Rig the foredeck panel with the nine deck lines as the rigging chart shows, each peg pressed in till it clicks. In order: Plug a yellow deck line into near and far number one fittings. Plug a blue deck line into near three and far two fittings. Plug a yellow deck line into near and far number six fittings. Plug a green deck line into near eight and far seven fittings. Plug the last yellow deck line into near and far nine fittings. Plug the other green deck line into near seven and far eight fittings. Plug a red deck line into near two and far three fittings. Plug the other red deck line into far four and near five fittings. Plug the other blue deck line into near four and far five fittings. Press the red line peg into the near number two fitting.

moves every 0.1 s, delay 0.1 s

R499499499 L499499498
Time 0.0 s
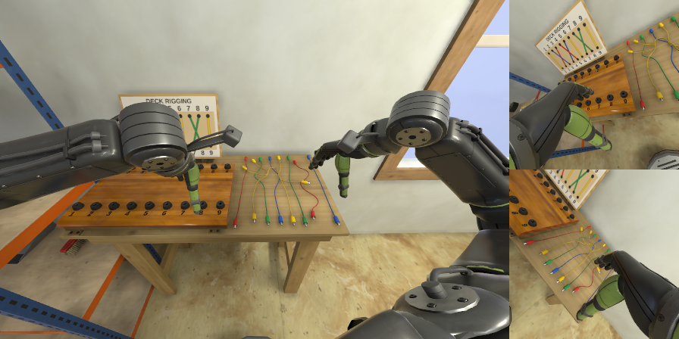C539 R548576337501600500464500593096t515488623i521606624m504606625r487607622l472604602e617569293 L462576326500600500536500407096t515512623i521394624m504394625r487393622l472396602e400541278 E479538

Lm500502500
Li498500500m500519499r500511501l500502501
L500499499i496500500m500544485r500542494l502524507
Li495500500m502555462r502563467l506554496
Lm502540457r503550448l507561468
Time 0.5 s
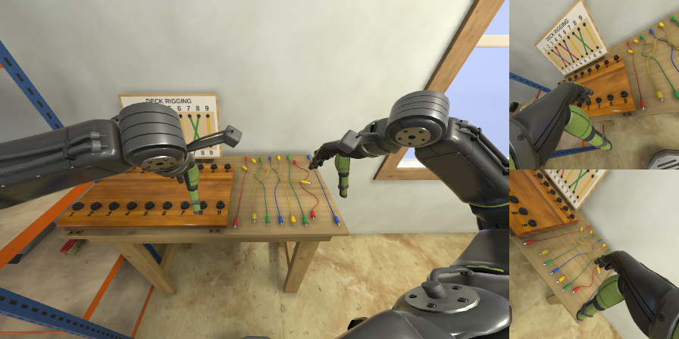C539 R548576337500600500464500593096t515488623i521606624m504606625r487607622l472604602e617569293 L462576326500600500536500407091t515512623i519395624m504417622r487411622l472403606e400541278 E479538

Li498500500m502517470l505538455
Lm501504487l501511465
Lm500501494l500499487
Lm500500495r500500498l501500496
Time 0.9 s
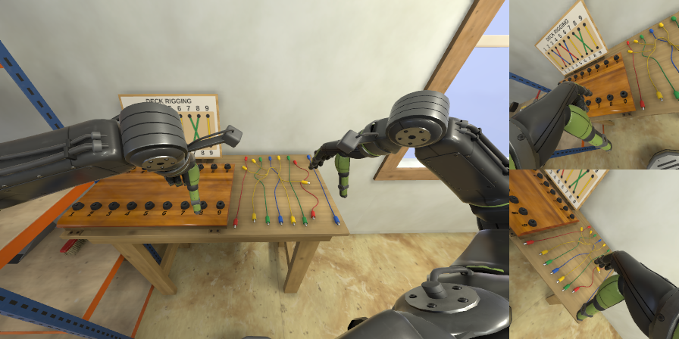C539 R548576337500600500464500593096t515488623i521606624m504606625r487607622l472604602e617569293 L462576326500600500536500407072t515512623i516395624m506456579r490460571l479463566e400541278 E479538

Rm500498500 Lr500499496l501499496
Ri498500500m500481499r500489501l500498501 Ll500499497
Ri496500500m500456485r500458494l502476507 Lr500500498
Ri495500500m502445462r502437467l506446496 Lr500500499
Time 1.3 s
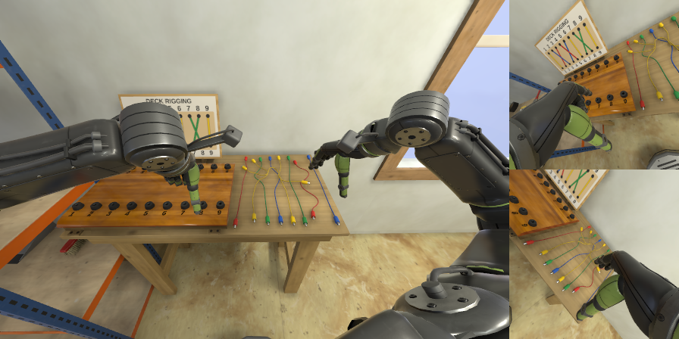C539 R548576337500600500464500593096t515488623i521606624m504600625r487604622l472604603e617569293 L462576326500600500536500407072t515512623i515394624m506456574r490460567l479461560e400541278 E479538

Rm502460457r503450448l507439468
Ri498500500m502483470l505462455
Rm501496487l501489465
Rm500499494l500501487
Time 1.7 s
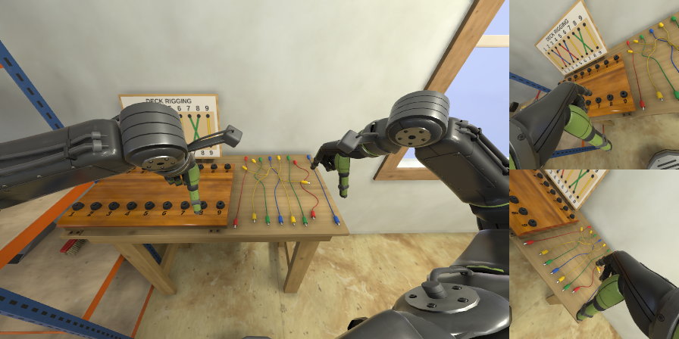C539 R548576337500600500464500593071t515488623i516604624m506544582r490540575l479538577e617569293 L462576326500600500536500407072t515512623i515394624m506456574r490460566l479461560e400541278 E479538

Rm500500495r500501495l501500495
Rl501501496 B501497501
Rr500500498l501500498 B504489502
Rr500500499l500501499 B509478504
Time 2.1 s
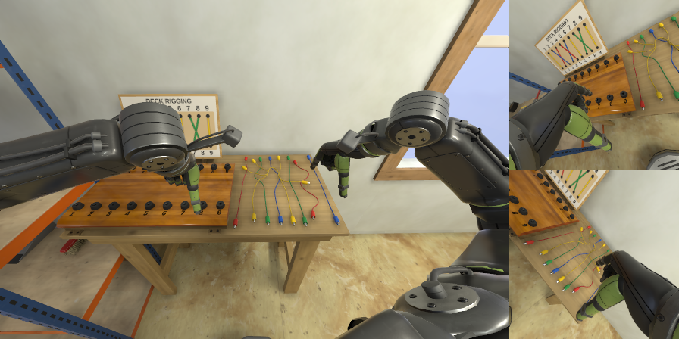C539 R548576337501600500464500593072t515488623i515605624m506544575r490540567l479538561e617569293 L462576326500600500536500407072t515512623i515394624m506456574r490460566l479461560e400541279 E479538

R503500501 B513467506
B517458507
B519451508
B521448509
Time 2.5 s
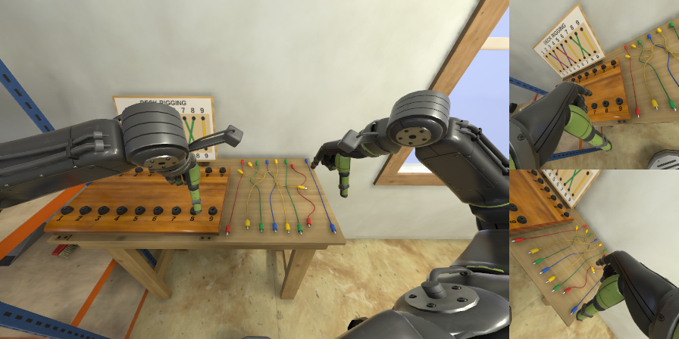C539 R548575337501600500464500593072t515488623i515605624m506544574r490540566l479539560e618570294 L463576326501600501536500407072t515512623i515394624m506456574r490460566l479461560e401541280 E479538

L499499499 B521447510
B520449510
B519453509
B517458507
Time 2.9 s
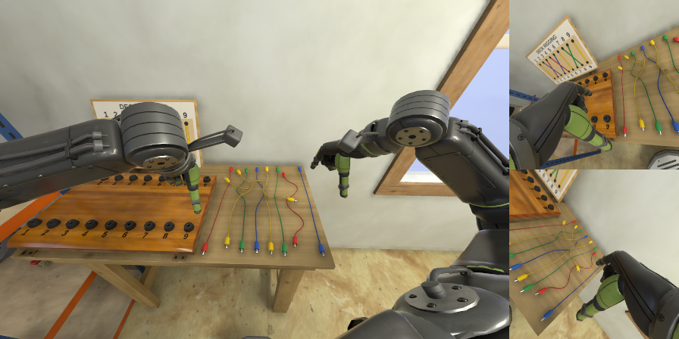C539 R548576337500600500464500593072t515488623i515606624m506544574r490540566l479539560e616569292 L462576326500600500536500407072t515512623i515394624m506456574r490460566l479461560e399541278 E479538

B513466506
B509476504
B505488502
hold
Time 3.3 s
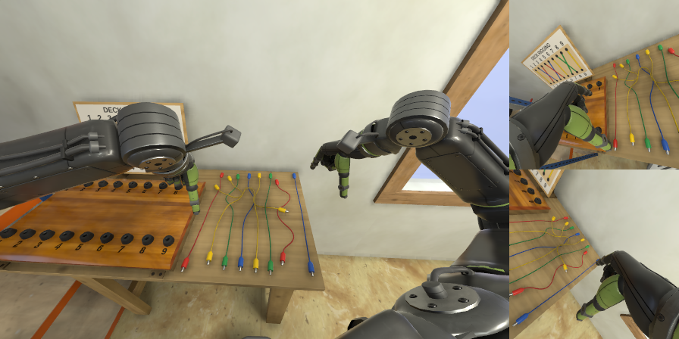C539 R547576336500600500464500593072t515488623i515606624m506544574r490540566l479539560e615569291 L462576325500600500536500407072t515512623i515394624m506456574r490460566l479461560e398541276 E479538

hold
hold
hold
hold
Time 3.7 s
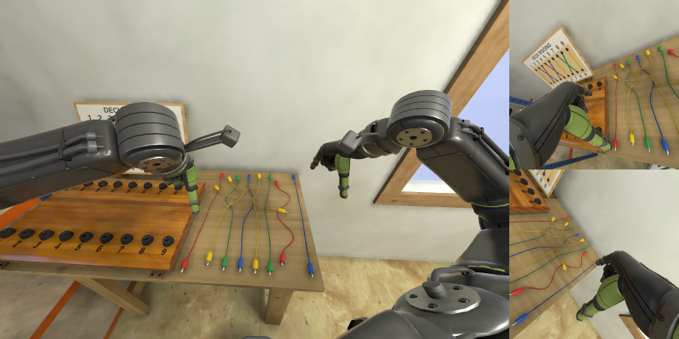C539 R548575336501600501464500593072t515488623i515606624m506544574r490540566l479539560e617569293 L462576326501600501536500407072t515512623i515394624m506456574r490460566l479461560e400541278 E479538

hold
hold
hold
hold
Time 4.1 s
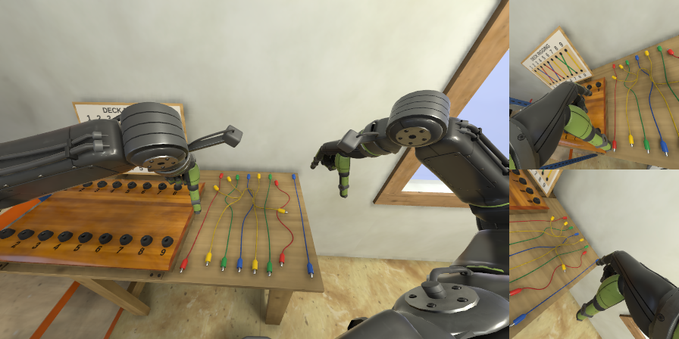C539 R548576337500600500464500593072t515488623i515606624m506544574r490540566l479539560e616569292 L462576326500600500536500407072t515512623i515394624m506456574r490460566l479461560e399541278 E479538

hold
E509503
E531511
E559521
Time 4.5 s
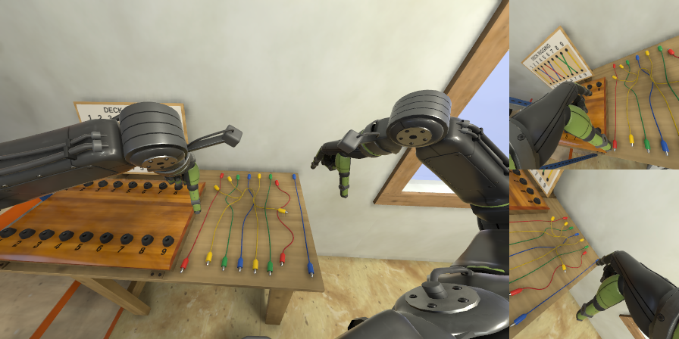C539 R549575337501600500464500593072t515488623i515606624m506544574r490540566l479539560e617569292 L463576326500600500536500407072t515512623i515394624m506456574r490460566l479461560e400541279 E479538

E578528
E575527
E551519
hold
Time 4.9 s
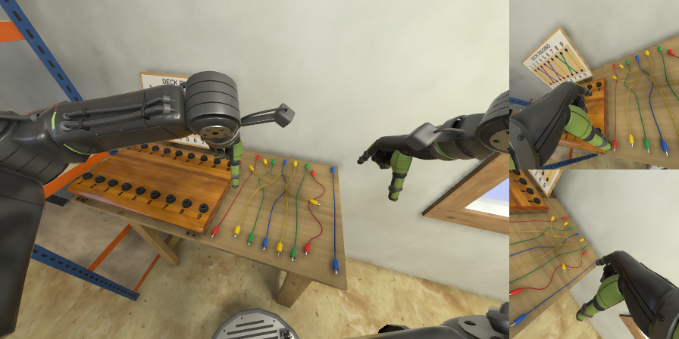C544 R575574320501600500491500600072t515488623i515606624m506544574r490540566l479539560e629567258 L490574333500600500509500400072t515512623i515394624m506456574r490460566l479461560e417539305 E495544

hold
hold
hold
hold
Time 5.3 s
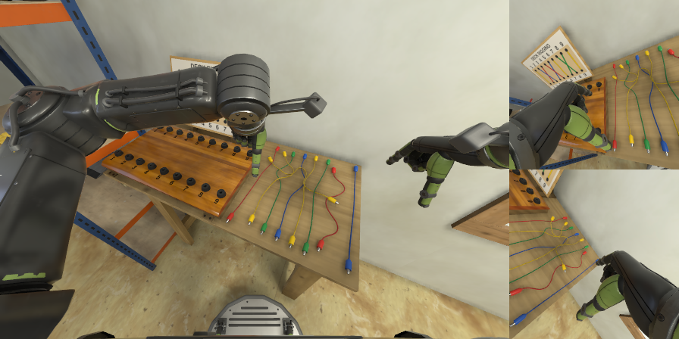C546 R583573312501600500500500600072t515488623i515606624m506544574r490540566l479539560e631567246 L500573334500600500500500400072t515512623i515394624m506456574r490460566l479461560e424539312 E500546

hold
R498499501501499498500t500505501i500495501 L500500499499502500500t500495501i500505501
R497500504501499496500t500512501i500489501 L501501498497504499500t500488501i500511501
R496502508502498494500t500513501i500486501e500493506 L503503498495507498500t500487501i500514501
R495503512503497492500t500513500i500487500e495510522 L504505497493510498500t500487500i500513500
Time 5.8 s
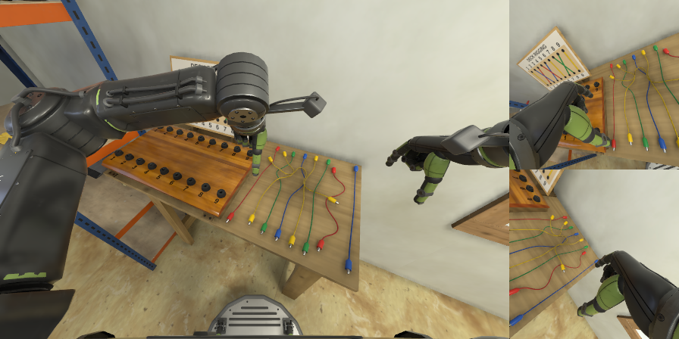C546 R583574314505600501500499600059t515496624i515597625m506544574r490540566l479539560e631564246 L500574333501600497495497400059t515504624i515403625m506456574r490460566l479461560e423539312 E500546

R493505516504496489500t500512500i500487500 L506507497491513498500t500488500i500513500
R493506518504496487500t500513500i500487500 L508507497490515497500t500487500i500513500
R493506518504495487500t500513500i500487500 L508508497490515497500t500487500i500513500
R493506517504495487500t500511500i500488500 L508507496490515497500t500489500i500512500
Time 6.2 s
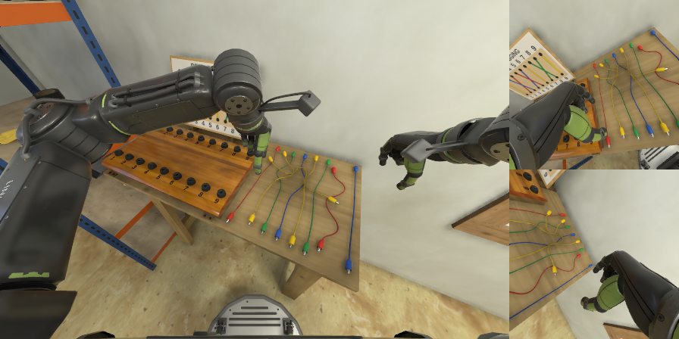C546 R582576321521598506493495600035t515512624i515580625m506544574r490540566l479539560e628569257 L504577332502599483475484404035t515488624i515420625m506456574r490460566l479461560e422544313 E500546

R494506517505496487500t500509500i500490500 L508508496490516497500t500491500i500510500
R494506517505496487500t500508500i500496500 L509508496490516497500t500492500i500504500
R493506517505495486500t500502499i500496499l500500499 L509508496489515497500t500498499i500504499
R493506517504495486500t501519495i502479494m500500498r500500498l500500498 L508508496489515497500t501481495i502521494m500500498r500500498l500500498
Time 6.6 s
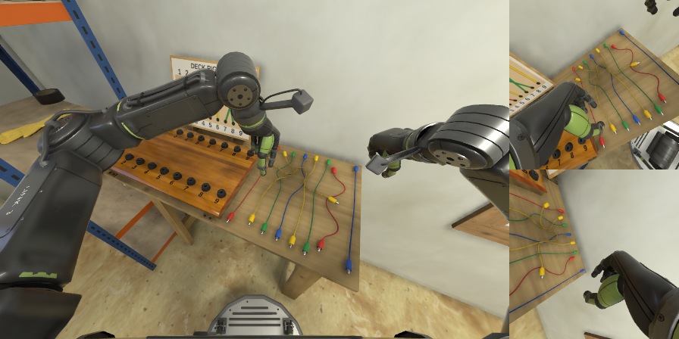C546 R580579330539591514485491598018t515523624i516569625m506544574r490540566l479539560e624574267 L508581330500595468453471416018t515477624i516431625m506457574r490460566l479461560e423550314 E500546

R494507517504496487500t500505499i500494499m501500500r500500499l500500499 L508508497490516497500t500495499i500506499m500499500r500500499l500500499
R494507517505496487500t502520495i503484495m500500498r500500498l500500498 L509508497490516497500t502480495i503516495m500500498r500500498l500500498
R494508517505495487500t499492502i498512503m500500501r500500501l500500501 L509508496490515497500t499508502i498488503m500500501r500500501l500500501
R494507517504495487500 L509508495490515497500
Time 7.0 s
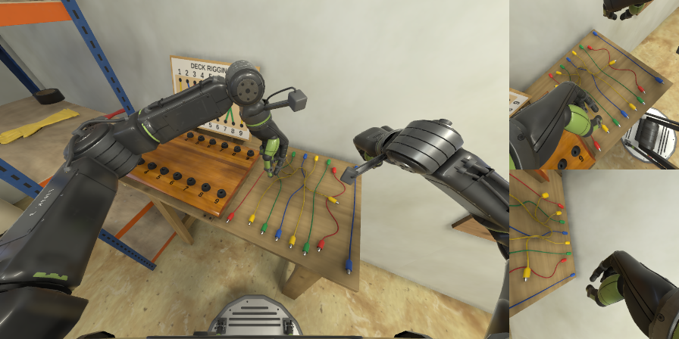C547 R579582338555580522476490597000t516538621i518554621m507544573r490540564l479539558e620577273 L512584328494588454434462435000t516462621i518446622m506456573r490460565l478461558e428556315 E500546

R494507517504495487500 L509508495489515497500m500500502
R494508518504495487500t500495501i499504501 L509508496490515497500t500505501i499496501
R494509518504494489500 L509509495491516496500
R493509519503492491500 L509510492491516495500
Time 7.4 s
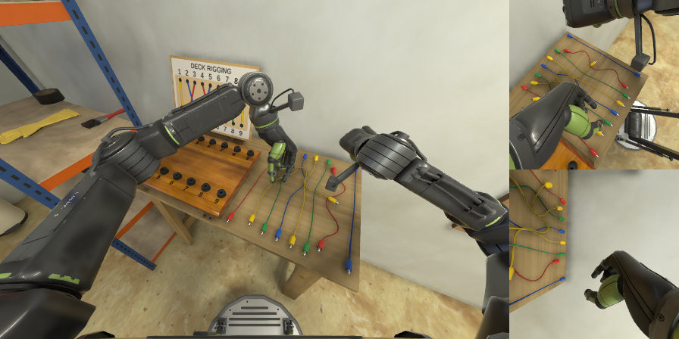C547 R578586347568567530467490594015t515526624i515568625m506544574r490540566l479539560e617580277 L516588326486581443420456459015t515474624i515432625m506456574r490460566l478461560e436561316 E500546

R493511520501489494500e496508499 L507511489492515494500
R492513522499487497500 L507512486494515492500
R492514523498484499500 L506513483495515491500
R491515524497483501500 L506513482496515490500e506516497
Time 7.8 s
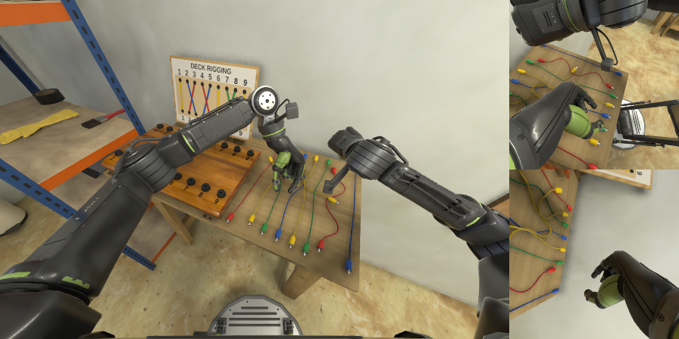C547 R575591357566562542451493587015t515525624i515568625m506544574r490540566l479539560e615583277 L519594321479576438409462484016t515475624i515432625m506456574r490460566l478461560e442568315 E500546

R491516524496482502500 L506513481496515489500
R492516525495481503500 L506514481496515489500
R492516525495481503500 L506514481496515489500
R492515525496482503500 L506513482495514489500
